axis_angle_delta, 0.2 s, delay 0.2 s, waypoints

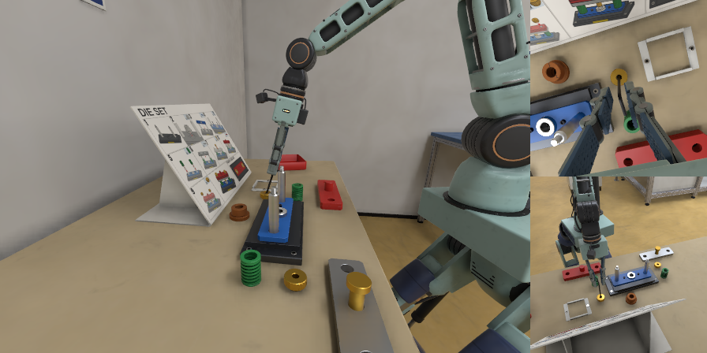R 496 -167 100, 23 -5 -97, -25 -97 -1, 22. Base. Camera 565 467 272, -7 -95 -30, -100 7 -1

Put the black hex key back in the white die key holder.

position: -1.1 -0.4 4.1; rotation: 0.83 -0.03 -0.56 18.2
base: 0.1 0.0 0.0
